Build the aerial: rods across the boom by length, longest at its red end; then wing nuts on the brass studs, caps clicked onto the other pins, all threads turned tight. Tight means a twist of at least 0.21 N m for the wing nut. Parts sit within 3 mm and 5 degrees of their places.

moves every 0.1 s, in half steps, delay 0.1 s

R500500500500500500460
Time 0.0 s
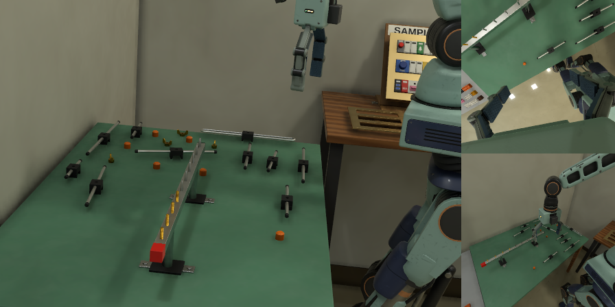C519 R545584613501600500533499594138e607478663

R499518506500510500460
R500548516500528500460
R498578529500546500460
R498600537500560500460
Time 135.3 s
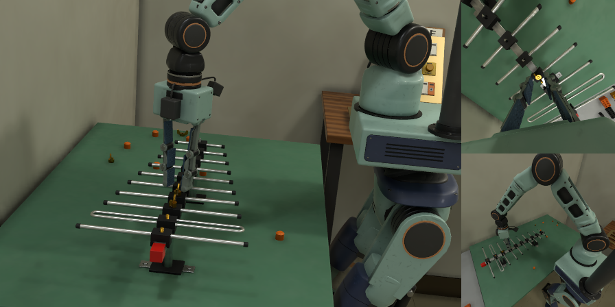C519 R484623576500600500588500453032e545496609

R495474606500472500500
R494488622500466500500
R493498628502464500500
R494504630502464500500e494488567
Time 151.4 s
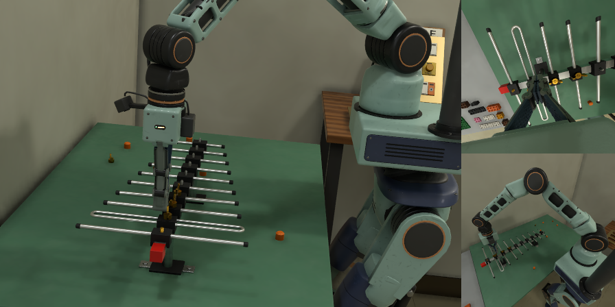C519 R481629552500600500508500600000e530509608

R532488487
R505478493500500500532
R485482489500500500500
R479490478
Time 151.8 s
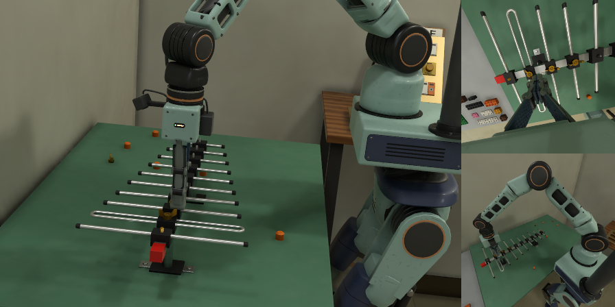C519 R486626551500600500508500600001e532507607

R483500477
R489502486
R495500495
R498500498
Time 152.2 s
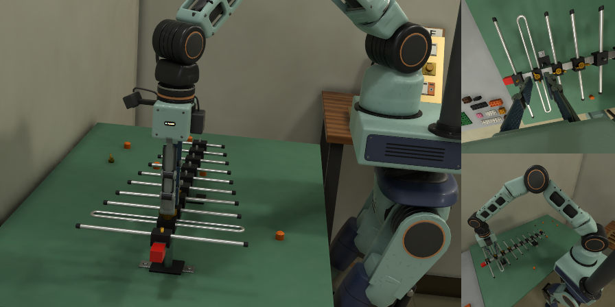C519 R482625547500600500508500600032e531510605

hold
hold
R500518500500502500500
R502532500500504500468
R502526500
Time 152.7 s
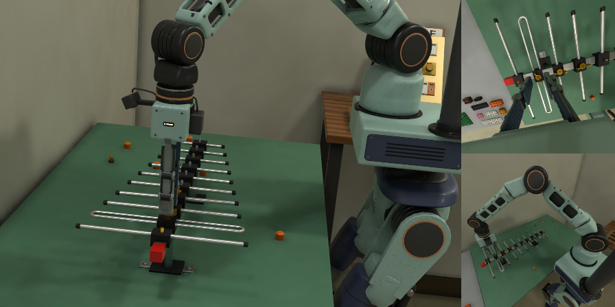C519 R482628547500600500509500600032e530512604

hold
hold
hold
hold
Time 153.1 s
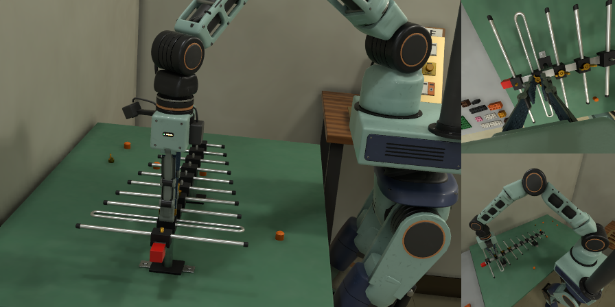C519 R482630546500600500510500600014e530512604

R500500500500508500500
R500500500500544500500
R498498498500584500500
R498498500500604500500
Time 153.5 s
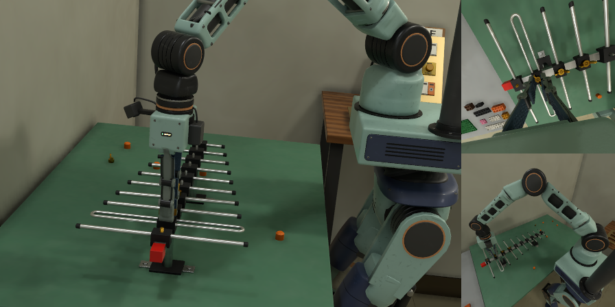C519 R482630546500600500532500595013e532512602

R498498500498606500500
R498498500498606502500
R500498500500606502500e520496479
R500498500500608500500
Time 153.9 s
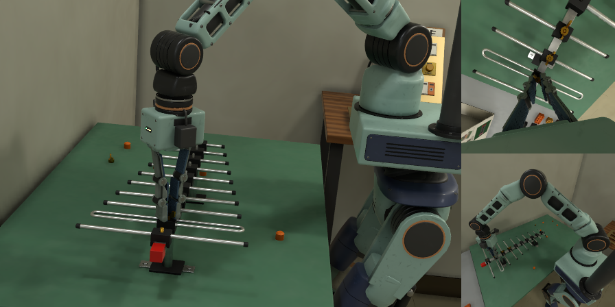C519 R482630546500600500590500543013e536511597

R500498500500606500500
R500498500500606500500
R500498500500598500500
R500498500500562500500
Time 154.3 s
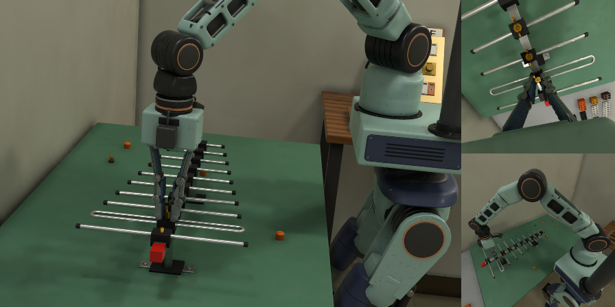C519 R482630546500600500594500466014e540511591

R500498500500524500500
hold
hold
hold
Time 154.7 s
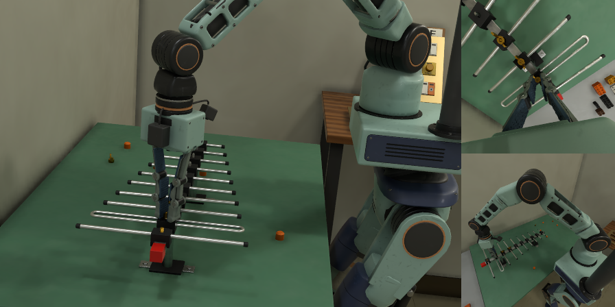C519 R482631546500600500587500450014e541511590

hold
R500496500
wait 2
R500496498500522500500
R500496498500540500500
R500496498498530500500
R500496498498514500500
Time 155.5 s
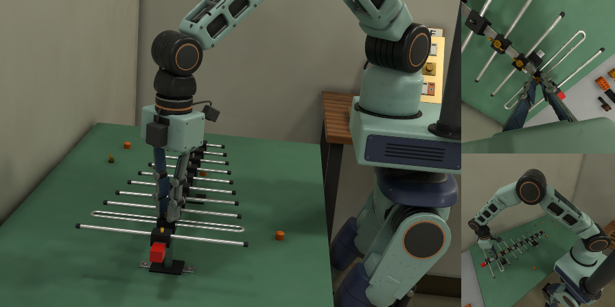C519 R482631546500600501578500437014e542511589

hold
hold
R500496498500504500512
hold
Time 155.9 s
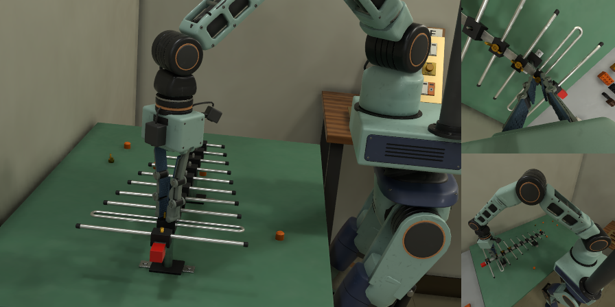C519 R482631546500600500577500436014e542511589

hold
hold
hold
hold
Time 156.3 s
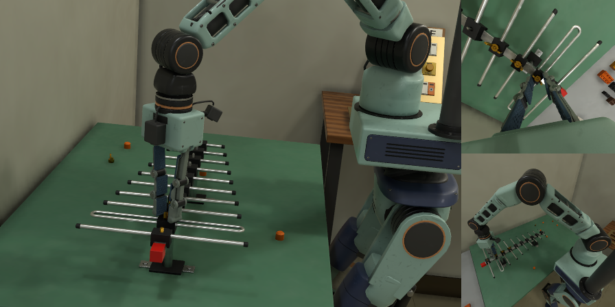C519 R482630546500600500576500434026e542511589

hold
hold
R500502502
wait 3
R500474502500500500506
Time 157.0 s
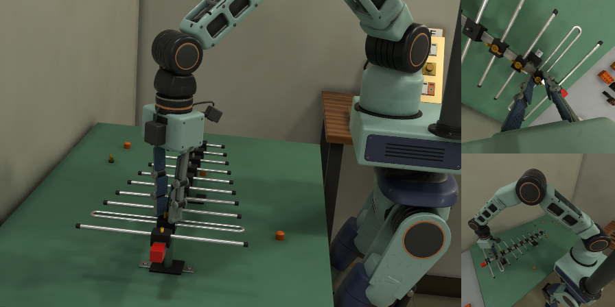C519 R482630546500600500575500434026e542511589

R498450509500498500500
R489446535500494500500
R478460568500490500500
R466476598500486500500
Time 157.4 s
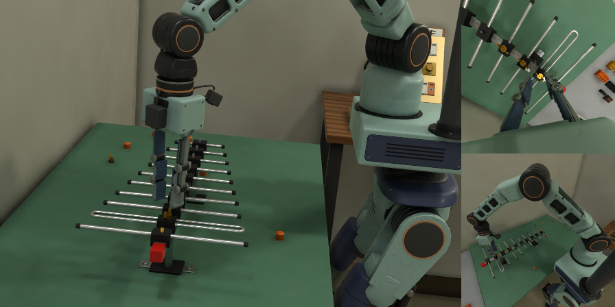C519 R481621551500600500577500437032e544505595

R460492615500482500500
R457506620500480500500
R459514622502480500500
R459516622502480500500
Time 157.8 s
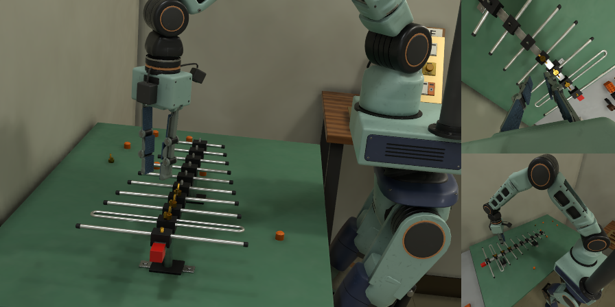C519 R472620576500600500585500448032e539501608

R459518620500480500500
R459522620500482500500
R460524617502482500500
R459526622502480502500
